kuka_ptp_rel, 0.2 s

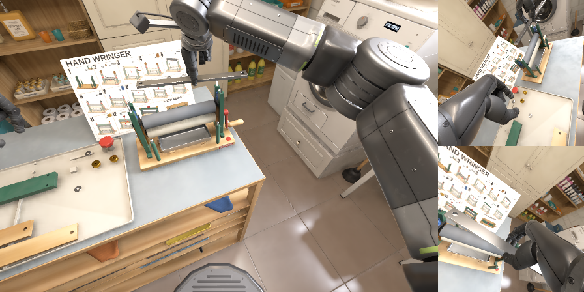R joints 96 5 -79 74 61 -83 57, 563 70 1139, 0 -1 -100, 98 18 0, 19, tips 15 30 124, 24 63 125, 7 63 125, -10 43 56, -22 42 51. L joints 104 99 -76 122 100 -78 5, 329 403 1162, 0 0 -100, -94 34 0, 11, tips 15 -28 124, 15 -66 125, 6 -43 74, -10 -40 66, -22 -39 60. Torso joints 351. Base. Head 0 50. Camera 73 1 1438, 63 0 -77, 0 -100 0

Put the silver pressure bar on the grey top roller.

R: PTP_REL {A1 -0.03, A2 0.15, A3 0.02, A4 0.09, A5 0.02, A6 0.04, A7 -0.04}
R: GRIP(3.8)
L: PTP_REL {A1 0.01, A2 -0.14, A3 0.05, A4 0.08, A5 -0.08, A6 -0.06, A7 0.21}
L: GRIP(11.3)
